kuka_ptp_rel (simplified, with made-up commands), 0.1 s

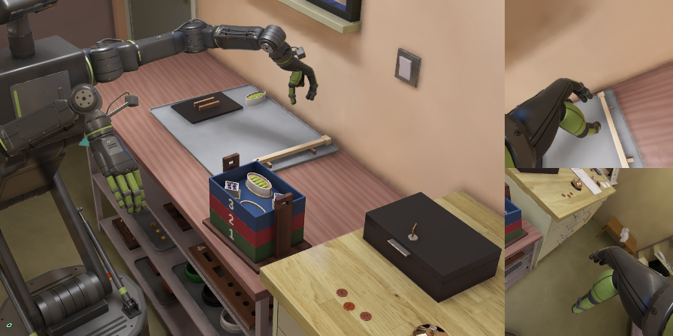R joints 93 18 -71 89 -122 95 -117, 559 -29 274, 0 0 -100, 100 0 0, 96, tips 15 -12 123, 21 106 124, 4 106 125, -13 107 122, -28 104 102. L joints 104 93 -92 81 58 -86 77, 369 705 204, 14 -8 -99, -3 -100 8, 52, tips 15 -13 124, 23 -80 125, 6 -81 125, -10 -40 66, -22 -39 60. Torso joints 369. Base. Camera 1657 -608 1108, -64 55 -54, 65 76 0

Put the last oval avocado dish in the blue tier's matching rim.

R: PTP_REL {A1 0.18, A2 -0.06, A3 0.10, A4 -0.14, A5 0.13, A6 0.11, A7 -0.11}
L: PTP_REL {A1 0.17, A2 1.18, A3 -0.03, A4 -0.28, A5 -0.68, A6 -0.77, A7 2.49}
L: GRIP(52.8)
SET_torso({t1 -1.8})
